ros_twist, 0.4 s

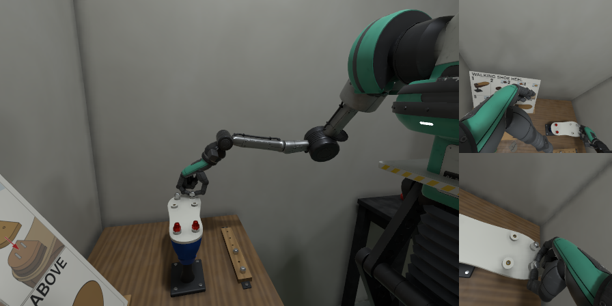R 471 -444 169, -1 1 -100, 94 -33 -1, 5, tips 18 32 105, 18 61 107, 6 43 72, -10 40 64, -21 39 58. L 498 30 646, -4 -73 -68, -93 -22 29, 96, tips 15 12 123, 21 -106 124, 4 -106 125, -13 -107 122, -28 -104 102. Base. Camera 514 262 494, -23 -94 -24, -97 23 2

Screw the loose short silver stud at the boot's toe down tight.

right_twist: {linear: {x: -0.004, y: 0.002, z: -0.001}, angular: {x: -0.01, y: 0.01, z: -1.76}}
right_gripper: {position: 0.000}
right_thumb: {thumb_x: 0.000, thumb_y: 0.009, thumb_z: -0.001}
right_index: {index_x: 0.001, index_y: -0.005, index_z: -0.002}
right_middle: {middle_x: 0.000, middle_y: 0.000, middle_z: -0.007}
right_ring: {ring_x: 0.000, ring_y: 0.000, ring_z: -0.006}
right_little: {little_x: 0.001, little_y: 0.000, little_z: -0.006}
left_twist: {linear: {x: 0.000, y: 0.000, z: 0.000}, angular: {x: 0.00, y: 0.00, z: 0.00}}
left_gripper: {position: 0.096}
left_thumb: {thumb_x: 0.000, thumb_y: 0.000, thumb_z: 0.000}
left_index: {index_x: 0.000, index_y: 0.000, index_z: 0.000}
left_middle: {middle_x: 0.000, middle_y: 0.000, middle_z: 0.000}
left_ring: {ring_x: 0.000, ring_y: 0.000, ring_z: 0.000}
left_little: {little_x: 0.000, little_y: 0.000, little_z: 0.000}
cmd_vel: {linear: {x: 0.000, y: 0.000}, angular: {z: 0.000}}
